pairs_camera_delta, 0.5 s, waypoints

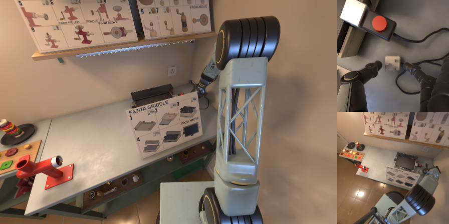R 196 -88 989, -22 55 81, 71 -48 52, 56, tips 0 -41 176, 30 125 157, 0 39 178, -30 125 157. Base. Camera 703, 0 -69 -72

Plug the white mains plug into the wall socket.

position x=+3 y=+4 z=-1 rotation rx=+23.8 ry=-14.9 rz=+18.4 thumb thumb_x=+0 thumb_y=+0 thumb_z=+0 index index_x=+0 index_y=+0 index_z=+0 middle middle_x=+0 middle_y=+1 middle_z=+0 ring ring_x=+0 ring_y=+0 ring_z=+0
